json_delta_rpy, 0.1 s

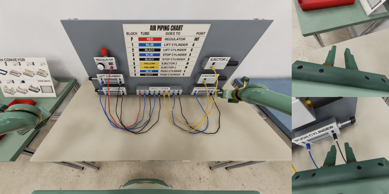R 583 -499 927, 67 -9 -74, -14 -99 0, 25. L 375 526 955, 33 59 -74, 87 -49 -1, 25. Base. Head 0 47. Camera 141 0 1387, 68 0 -73, 0 -100 0

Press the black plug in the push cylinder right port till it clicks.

{"right": {"position": {"x": 8.5, "y": 2.0, "z": -8.0}, "rotation": {"roll": 0.0, "pitch": -0.2, "yaw": 2.1}}}
